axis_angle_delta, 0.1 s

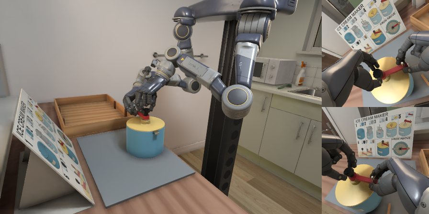R 423 -45 154, 0 77 -64, 100 1 0, 10, tips 15 31 124, 24 57 126, 7 57 125, -10 43 56, -22 42 51. L 421 33 191, 0 -2 -100, -100 -8 0, 28, tips 15 -25 124, 24 -68 125, 6 -67 125, -10 -41 66, -21 -39 59. Base. Camera 772 688 445, -51 -80 -31, -85 52 5

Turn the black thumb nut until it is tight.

right position: 0.0 0.0 0.0; gripper: 0.0; thumb: 0.1 1.5 -0.5; index: -0.1 -0.7 -0.2; middle: -0.1 -0.7 -0.3; ring: 0.0 0.0 0.0; little: 0.1 -0.1 0.1
left position: -0.1 0.1 -0.2; rotation: 0.13 0.05 0.99 5.6; gripper: 2.1; thumb: 0.0 -0.4 0.0; index: 0.0 0.4 0.0; middle: 0.0 0.3 0.0; little: 0.0 0.0 0.0
base: 0.0 0.0 0.0
